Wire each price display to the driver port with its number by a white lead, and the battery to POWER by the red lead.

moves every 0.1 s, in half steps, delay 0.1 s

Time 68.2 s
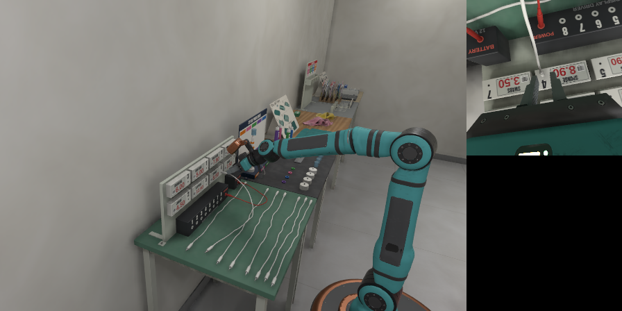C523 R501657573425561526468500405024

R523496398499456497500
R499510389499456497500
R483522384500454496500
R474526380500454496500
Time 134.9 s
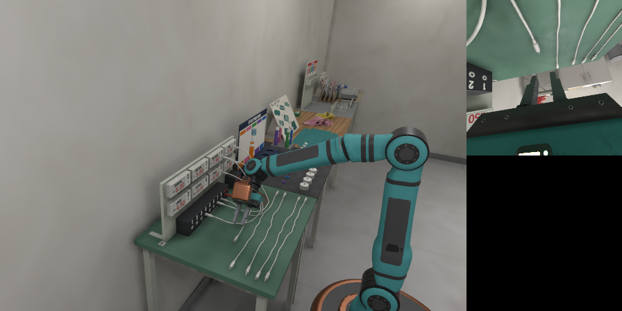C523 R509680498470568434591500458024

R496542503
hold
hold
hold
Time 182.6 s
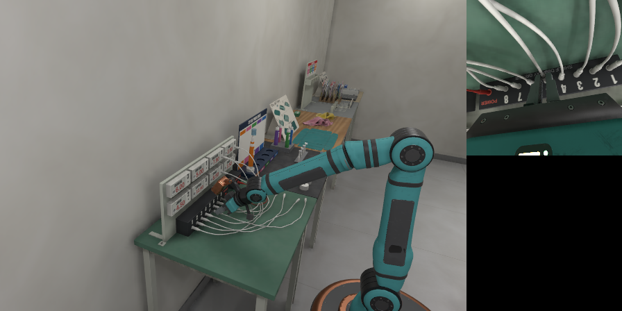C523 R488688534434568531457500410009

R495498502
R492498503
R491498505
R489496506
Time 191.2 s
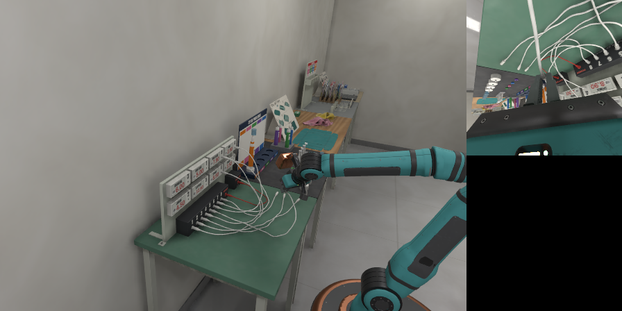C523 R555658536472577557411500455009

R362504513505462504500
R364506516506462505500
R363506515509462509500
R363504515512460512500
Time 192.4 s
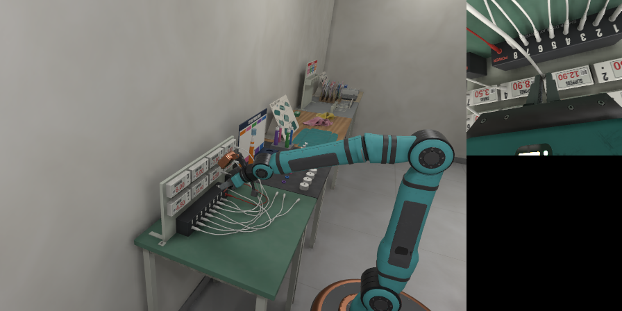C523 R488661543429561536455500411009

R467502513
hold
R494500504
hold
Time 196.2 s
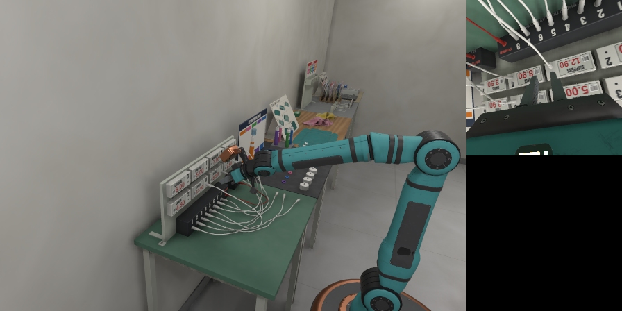C523 R498650540437559551437500422024

R632482495500548500500
R631492504500548500500
R633500509501548498500
R632504511499548497500
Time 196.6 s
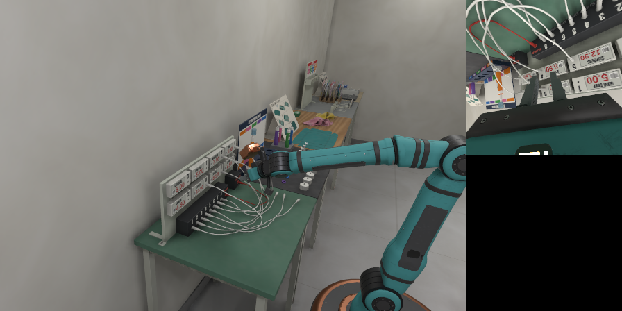C523 R520647539453559566418499443024

R632506511498548499500
R632506511498548499500
R632506511498548499500
R632506511499548497500
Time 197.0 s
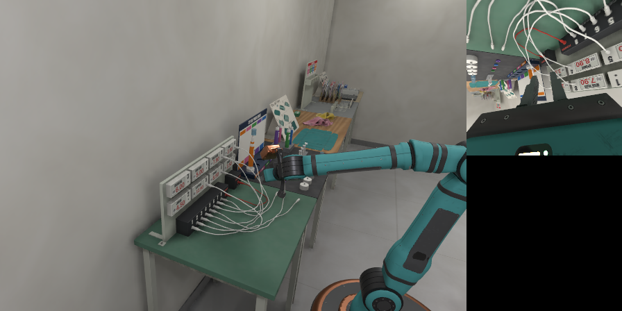C523 R543648541473559576405499467024

R627508517499548497500
R621512525499548497500
R610518538499548497500
R599524553499548497500
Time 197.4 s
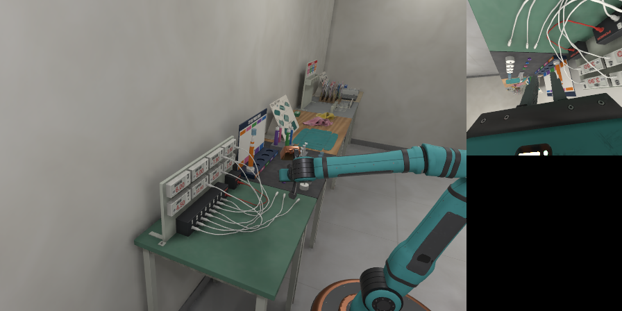C523 R561649544492559580400499491024

R584530570498550499500
R573534585498550499500
R563540596498548499500
R557544600499548497500
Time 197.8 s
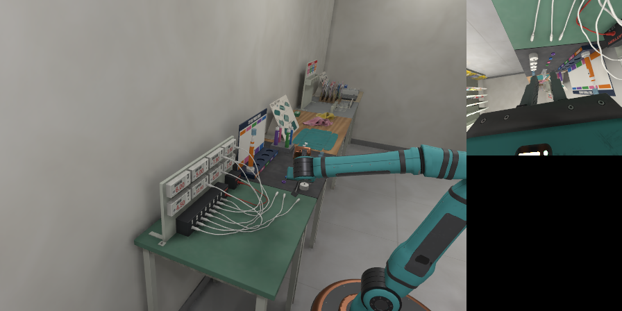C523 R578655557518560578403499523024

R550552596499548497500
R541560587498546499500
R525576560498538499500
R511588534500528500500
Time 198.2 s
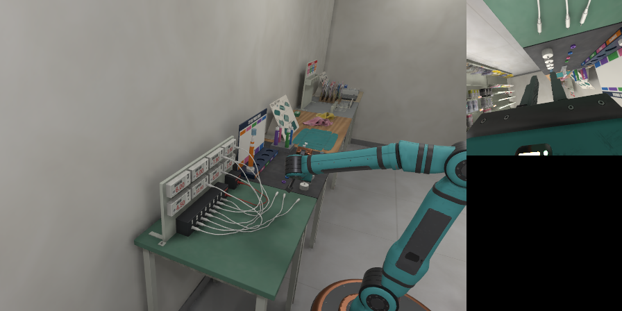C523 R586664573539560570413499549024

R499592513500516500500
R496584505500508500500
R495568502
R496554500
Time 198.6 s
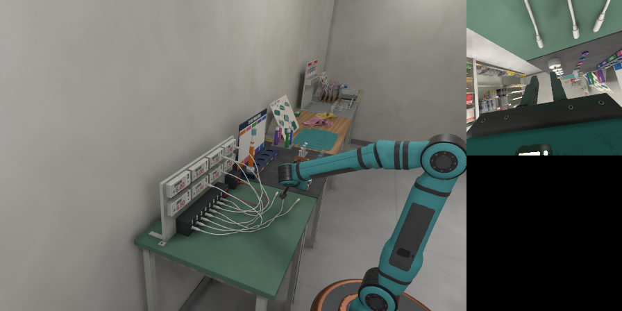C523 R586677576545560566418499557024

R497534501
hold
hold
hold
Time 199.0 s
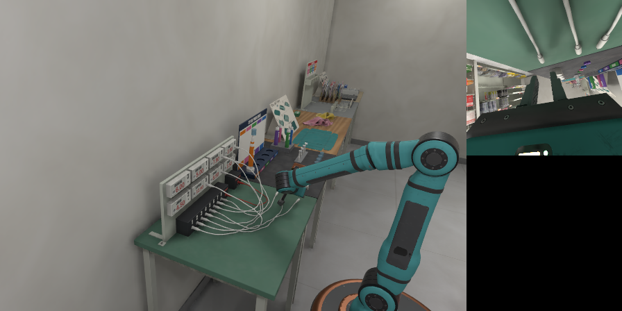C523 R586685576546560566418500557024

hold
R501512498
R501526498
R501538498
R503538499
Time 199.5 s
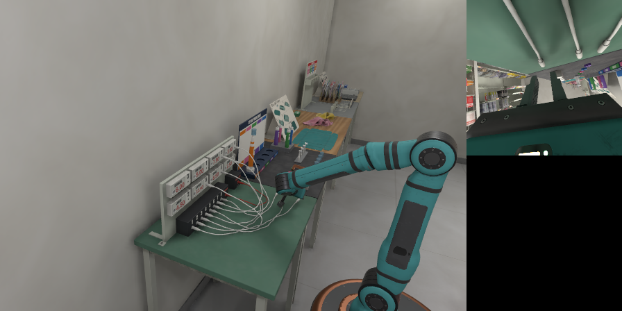C523 R586689576546560566418500557024

R503534499
R501526498
hold
R502506496
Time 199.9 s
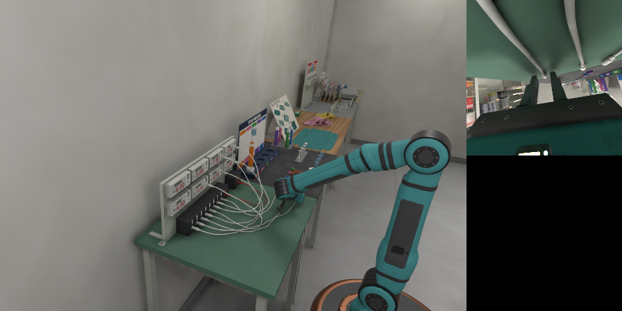C523 R586694576546560566418500557024

hold
hold
R503498499500502500476
hold
hold
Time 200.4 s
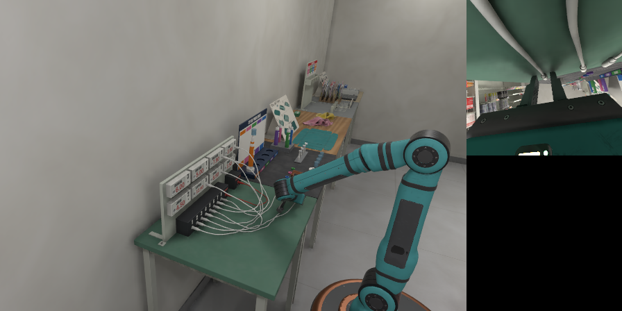C523 R586694576546560565418500558011

hold
R503496499
R506478496
R511454494500498500500
R518426491
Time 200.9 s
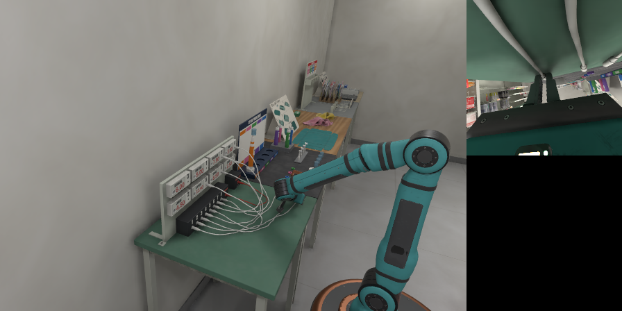C523 R586693576546560565419500558009

R523406489500496500500
R526388488500492500500
R527380484500486500500
R514388469500474500500
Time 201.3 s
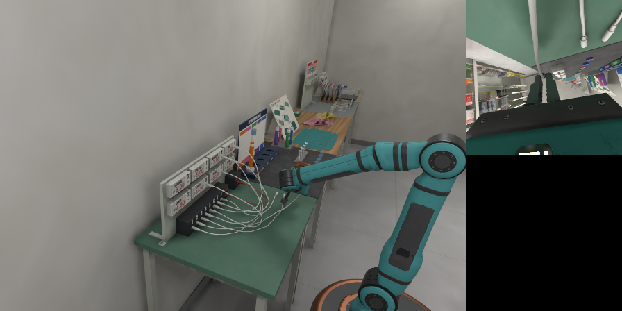C523 R590677574544560566417500555009

R497402450502464501500
R473430426503458499500
R451454406500456500500
R436476395500456500500
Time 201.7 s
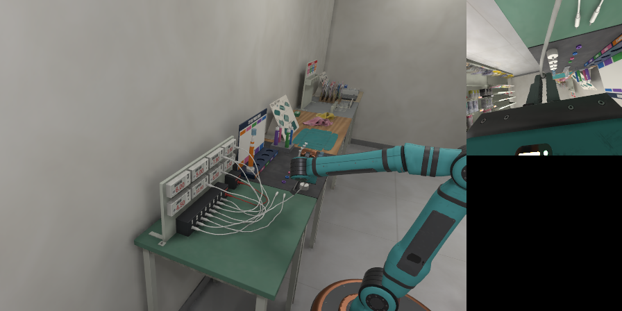C523 R588661565530560575407500537009

R430486390499456502500
R425490390499458502500
R420490392497458501500
R409492398498456499500
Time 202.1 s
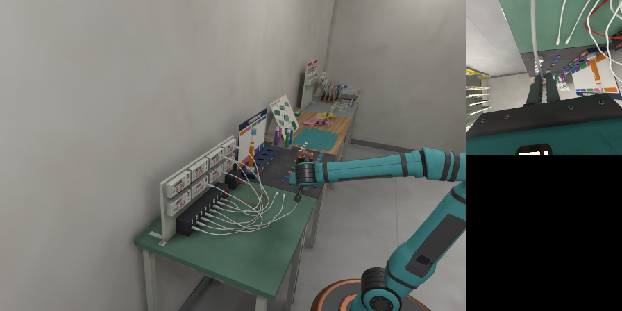C523 R576658546510559580401500512009

R397492408498454499500
R387492421499454502500
R379492433499456502500
R372492443499456502500
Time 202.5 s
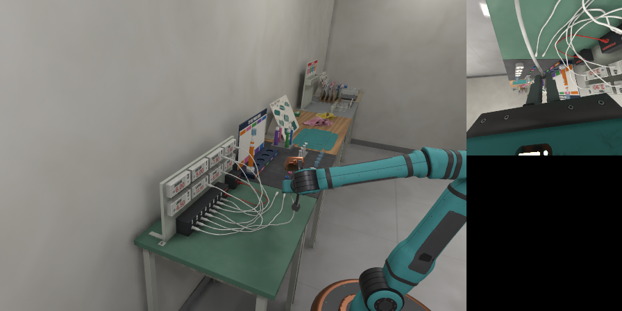C523 R558656531489560579401501486009

R367494449499456502500
R365494454499456502500
R365494454499456502500
R365494454499456502500
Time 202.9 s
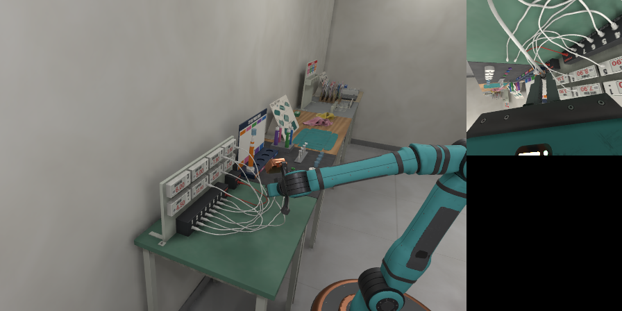C523 R536655523470560574408501462009

R366492455499456502500
R366494455499456502500
R366494455500456500500
R366494455499456502500
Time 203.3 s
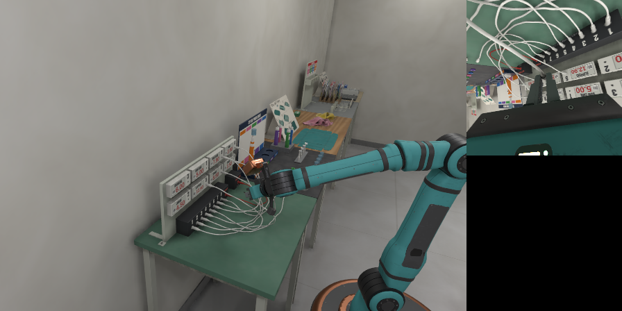C523 R513654515452560564420501439009

R367496458499456502500
R368500465499456502500
R373504474499458502500
R386516493499462502500
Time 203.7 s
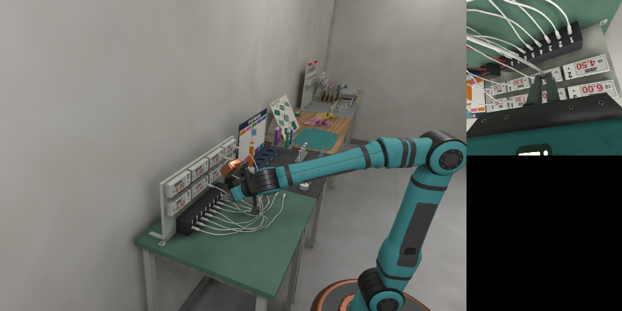C523 R490654508437560550438501421009

R403526510499466502500
R420532520499474502500
R435532525499482502500
R450526523
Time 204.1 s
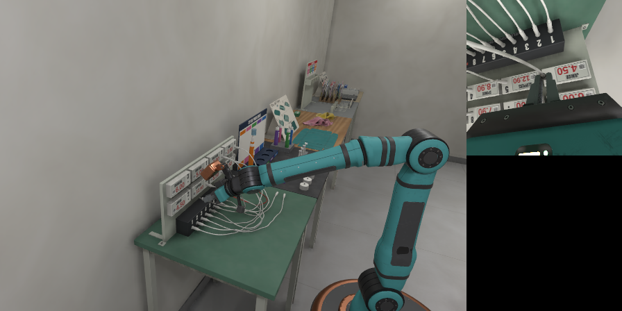C523 R474658510429560537454500411009

R465520519500496500500
R480510510
R491504505
hold
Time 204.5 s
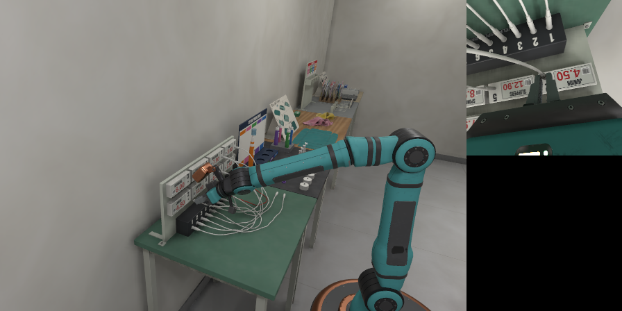C523 R467662513428560535457500410009

hold
hold
hold
hold
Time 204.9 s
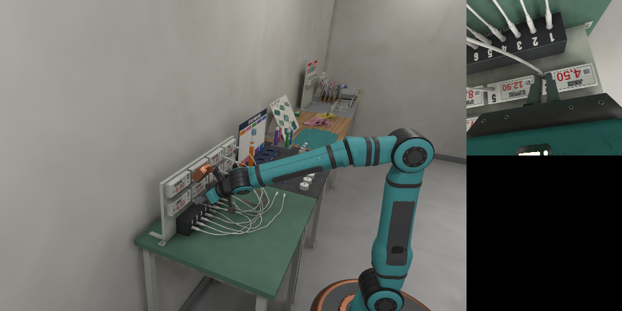C523 R467662513428560535457500410009

hold
hold
hold
R496498503
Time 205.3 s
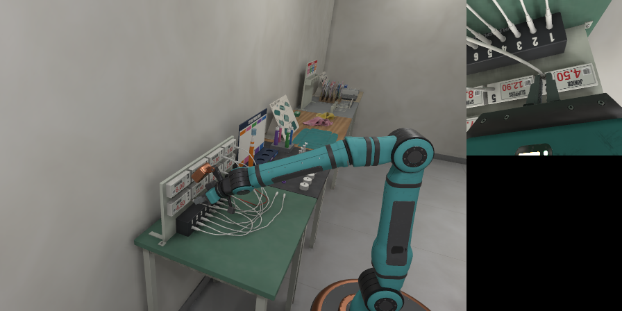C523 R467662513428560535457500410009

R492498503499502502500
R489498506
R489498506
R488498507
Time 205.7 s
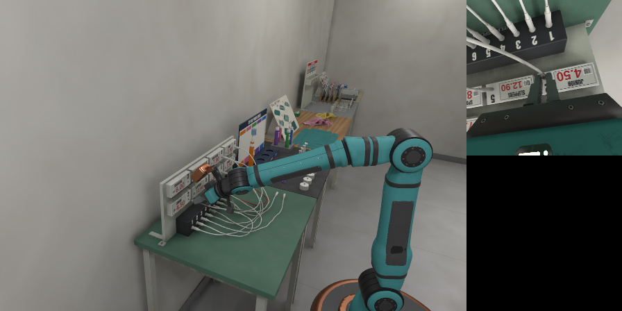C523 R466662513428560535456500410009

R485498508
R482498511
R477498511
R472498513
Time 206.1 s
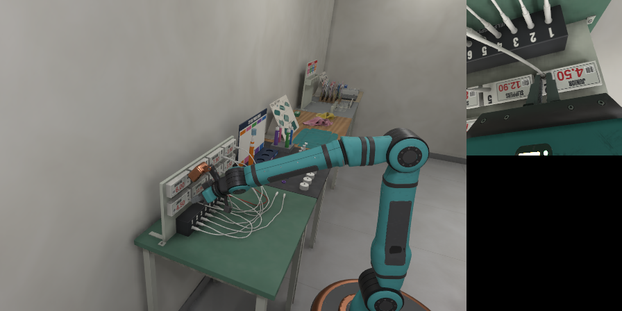C523 R463662515428560535456500410009

R472498513
R474498512
hold
R491498505
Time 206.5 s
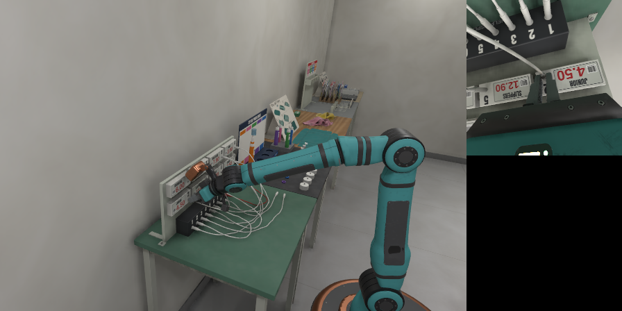C523 R462662515429562535456500410009

R500498500
R503498499
hold
hold
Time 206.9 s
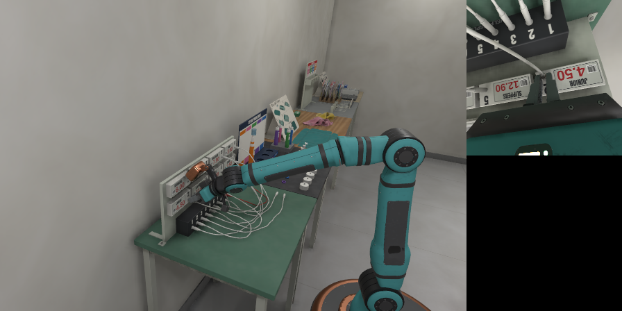C523 R462662515428560535456500410009

hold
R500496500502500501515
hold
hold
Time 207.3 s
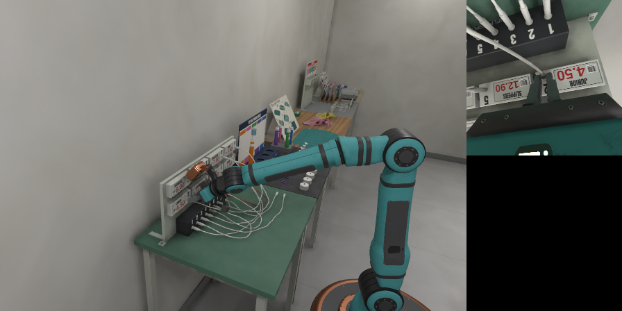C523 R461662515428560535456500410024

hold
R512492497498502499500
R532482488494506493500
R558470481492512485500
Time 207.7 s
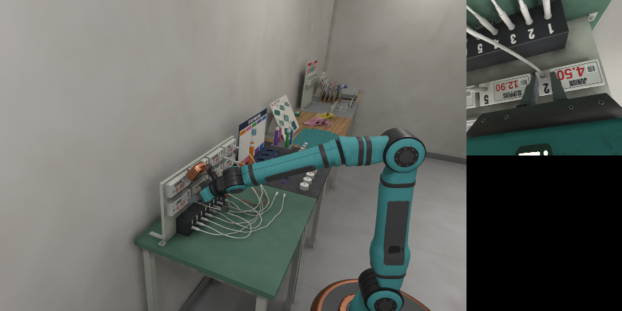C523 R463661515429561536455500411024

R583460477488516479500
R605456483485522475500
R623460498485528475500
R634466516484532477500
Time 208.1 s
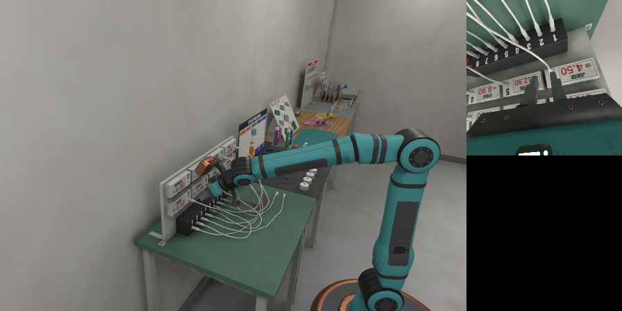C523 R479654512442572538445500417024

R637474533485536480500
R636478544486538482500
R636482550489538486500
R634482554492538489500
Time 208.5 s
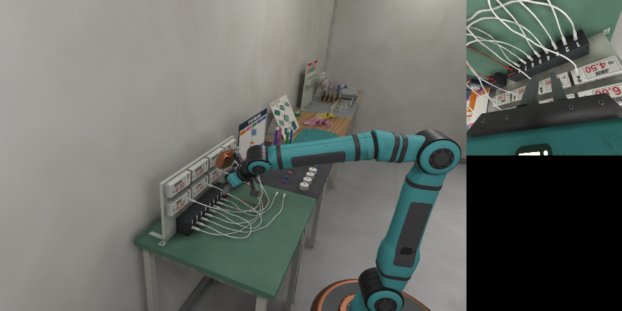C523 R499651517457580542430499428024

R636482554493536492500
R634484554494538495500
R634484554497538496500
R632486557499538497500
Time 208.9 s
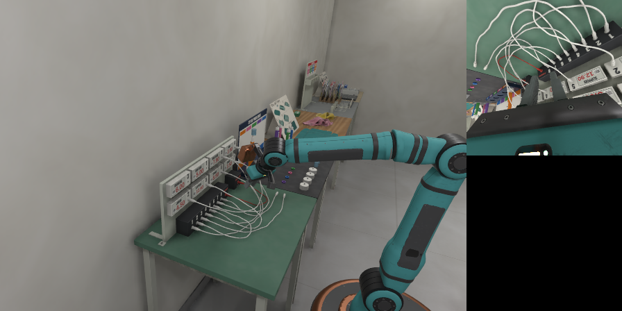C523 R525648527471584546415499447024

R629490564499538497500
R622498575499538497500
R612508587497540496500
R597518600496540498500
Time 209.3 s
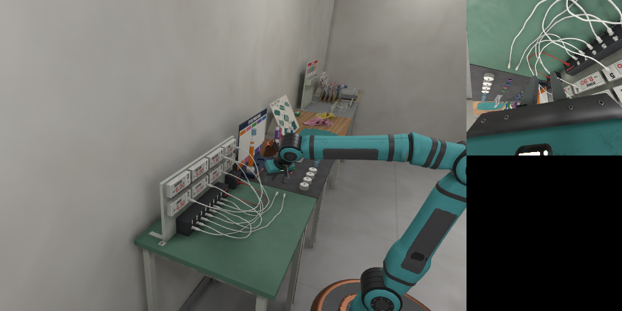C523 R546647539482585550405499467024

R582528609495540497500
R569536616495538497500
R563540620495538497500
R562540622495536497500
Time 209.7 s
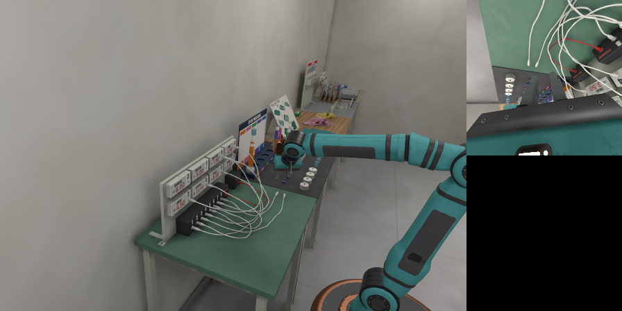C523 R559653558494587549401500490024

R561540621494536499500
R560544618494536499500
R555552614494538499500
R544568595494536499500
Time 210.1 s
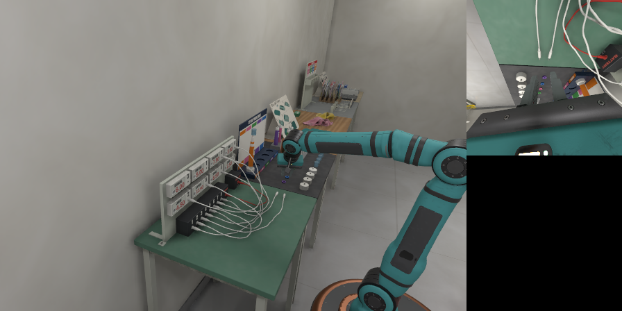C523 R569661578505589545401500511024

R524584562496528500500
R507594532497520501500
R499590513
R495576506
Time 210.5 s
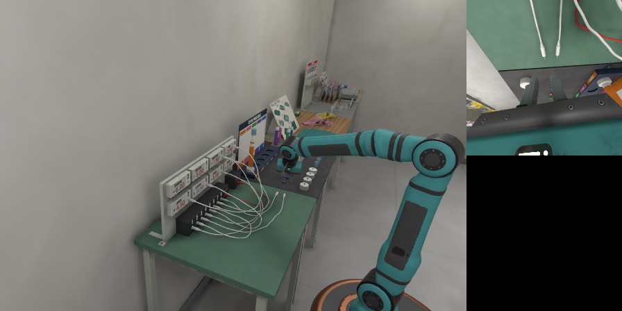C523 R571676586510591541403500524024

R496562503500502500500
R497542501
R498524499
hold
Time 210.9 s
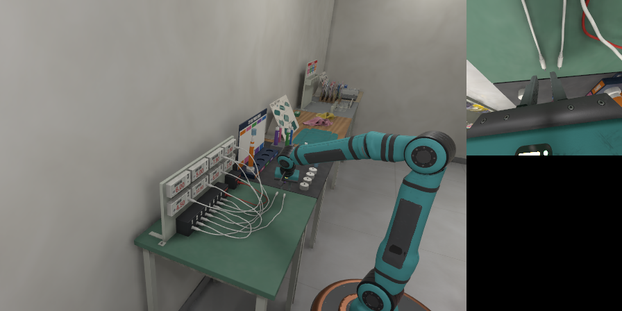C523 R570685587511591541403500525024

hold
hold
R503512499
R503526499
R503538499
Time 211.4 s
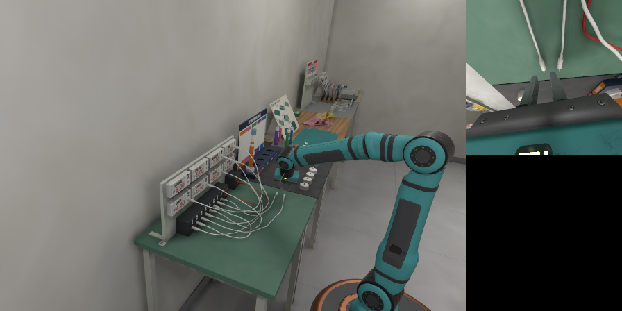C523 R570687587511591541403500525024

R501538498
R504532497
R501524498
R501514498
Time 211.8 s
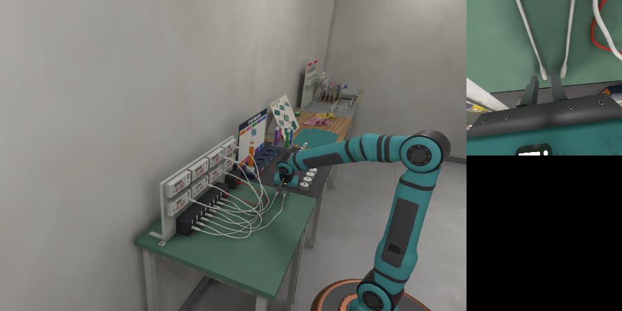C523 R570693587511591541403500525024

hold
hold
hold
R503498499500500500476
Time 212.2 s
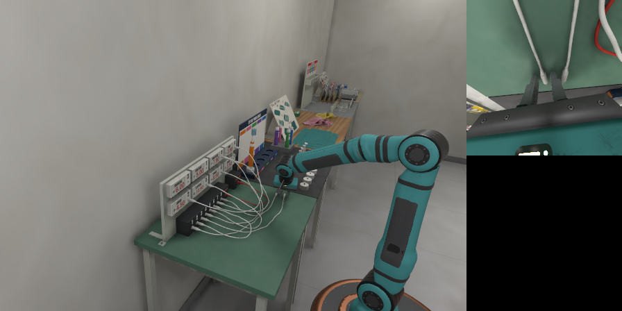C523 R570695587511591541403500525024

hold
hold
R501498498
R501494498
R502476496
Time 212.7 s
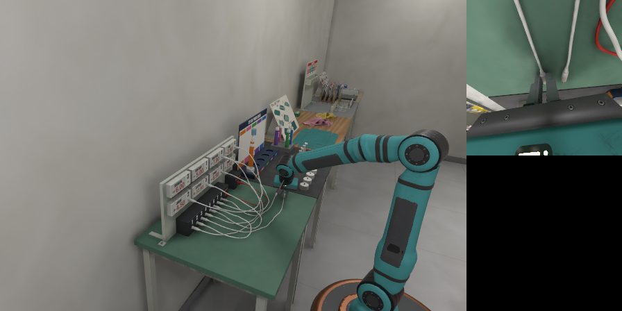C523 R570695587511591541403500525009

R504452495
R507422494
R509400495500498500500
R509384495500492500500
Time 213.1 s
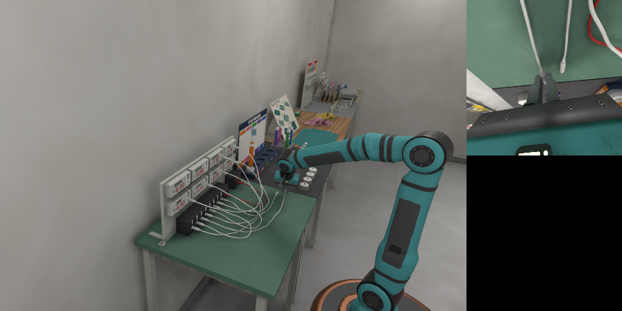C523 R571684586511591541403500525009

R508378488500486500500
R504392458500478500500
R499414422500470500500
R493442391500466500500
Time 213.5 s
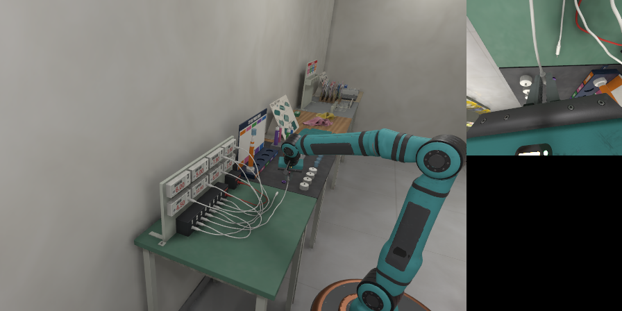C523 R572666581506591542401500514009

R491464377500464500500
R490478370499466502500
R488484369499466502500
R485484367497466501500
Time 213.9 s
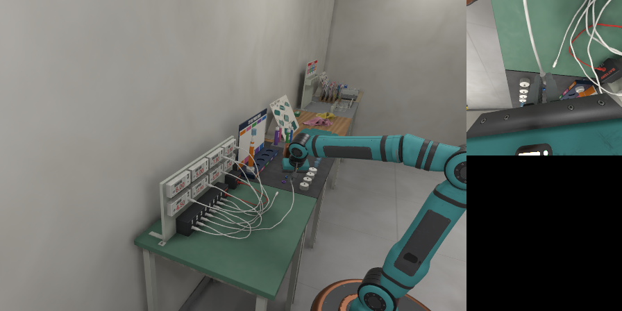C523 R570661559497590543400500493009

R475484369497466501500
R458482377497464501500
R437480389497462501500
R412478408498462499500
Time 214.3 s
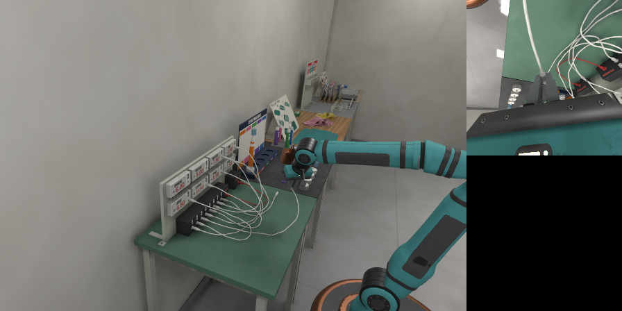C523 R563657538488590541404500472009

R392478428498464499500
R380478446499466502500
R372476458499466502500
R369476463499466502500
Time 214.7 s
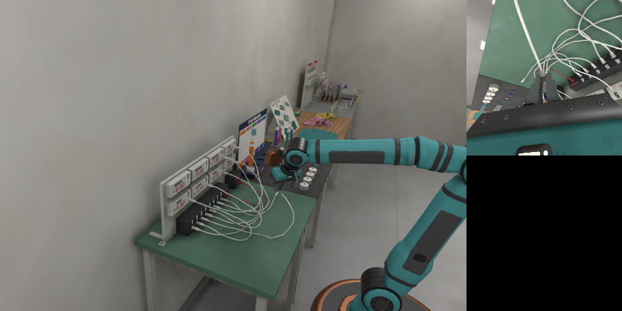C523 R544653527480591538412501453009

R368478465499466502500
R370476466499466502500
R370476466499468502500
R370476466499468502500
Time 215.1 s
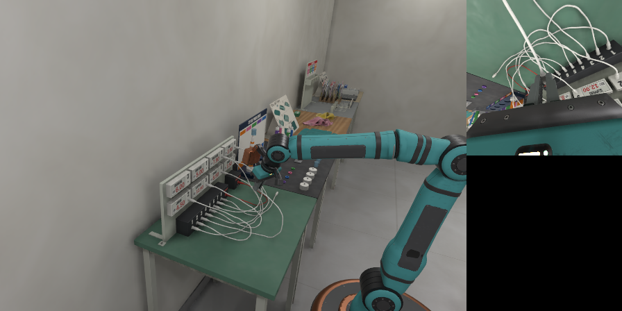C523 R524650522474591533422501438009

R370476466499468502500
R371476464499466502500
R373476465499466502500
R375478466499468502500
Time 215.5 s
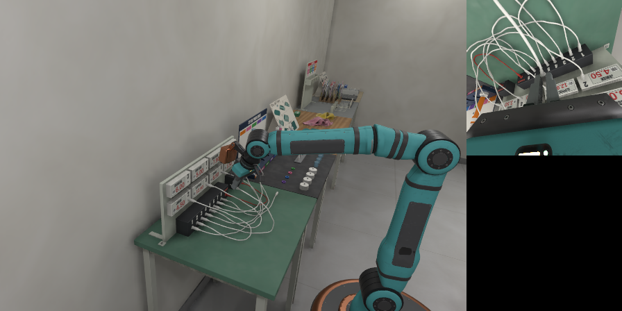C523 R499646516467591527437500422009

R378478468499470502500
R387478472499472502500
R399482479500474500500
R417488492499480502500
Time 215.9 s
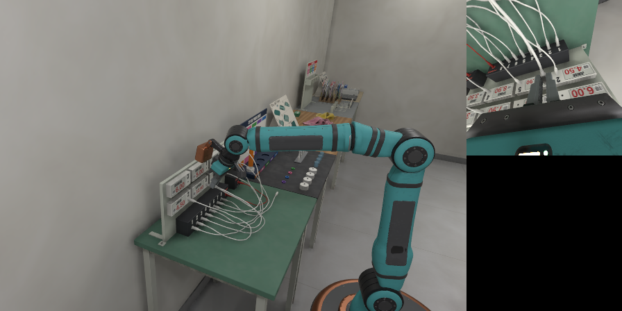C523 R479642511463591521452500413009

R431496505499486502500
R447498515
R459500516
R475500511
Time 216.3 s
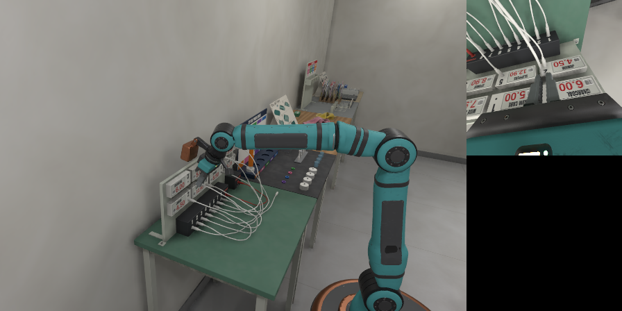C523 R468642512462591518457500410009

hold
R499498502
hold
hold
hold
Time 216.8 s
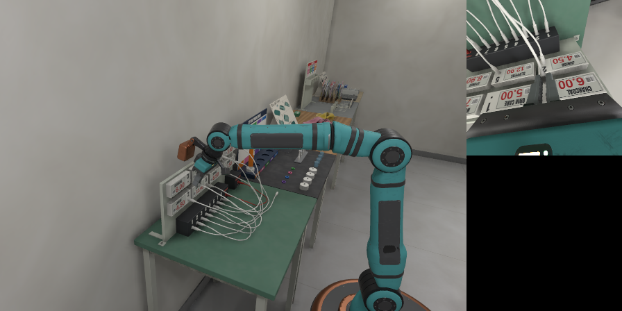C523 R467642513462591518457500410009

hold
R497498501
R493500506502500501500
R489500506
R489500506
R489498506
